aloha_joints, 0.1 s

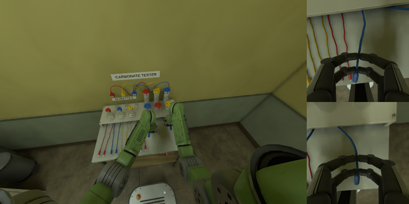R joints 1 2 23 86 134 127 -133, 538 -209 100, 19 -2 -98, -5 -100 1, 0, tips 18 -10 132, 18 5 132, -18 6 132, -18 -10 132. L joints -31 -10 66 41 143 104 -100, 505 -35 92, 19 -3 -98, -15 -99 0, 0, tips 18 9 132, 18 -6 132, -18 -10 132, -18 6 132. Torso joints 744. Base. Camera 114 -12 831, 68 -9 -73, -13 -99 0
[-0.539, -0.178, 1.146, 0.723, 2.496, 1.823, -1.753, 0.00, 0.018, 0.009, 0.132, 0.018, -0.006, 0.132, -0.018, -0.010, 0.132, -0.018, 0.006, 0.132, 0.015, 0.042, 0.408, 1.509, 2.344, 2.208, -2.324, 0.00, 0.018, -0.010, 0.132, 0.018, 0.005, 0.132, -0.018, 0.006, 0.132, -0.018, -0.010, 0.132, 0.744, 0.000, 0.000, 0.000]

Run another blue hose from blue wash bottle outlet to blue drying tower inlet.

[-0.527, -0.281, 1.201, 0.828, 2.493, 1.597, -1.633, 0.00, 0.018, 0.002, 0.128, 0.018, 0.005, 0.126, -0.018, 0.001, 0.126, -0.018, -0.006, 0.125, -0.020, -0.028, 0.384, 1.665, 2.434, 1.926, -2.080, 0.00, 0.019, -0.003, 0.127, 0.018, -0.006, 0.125, -0.018, -0.005, 0.125, -0.018, 0.002, 0.125, 0.742, 0.000, 0.000, 0.000]
